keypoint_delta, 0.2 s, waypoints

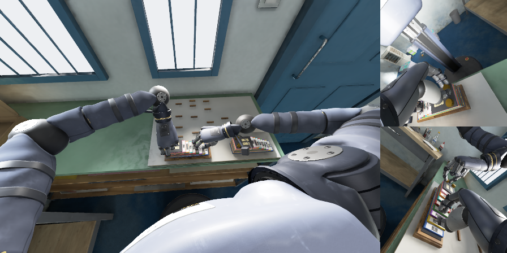R 47 534 259, -34 94 -1, -94 -34 -6, 15, tips 15 32 124, 24 62 125, 6 62 125, -10 40 66, -21 39 59. L -101 494 232, 0 100 1, -21 -1 98, 9, tips 17 -34 124, 23 -59 125, 6 -58 125, -11 -43 56, -22 -42 51. Base. Head -23 55. Camera 597, 0 82 58, 100 0 0

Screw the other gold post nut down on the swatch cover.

R499504500506502500497499500t499500501i500500501m500507503r500500500l500500500 L500499500502500492498500510t495487495i499508497m499506497r500500500l501501501 B500500500
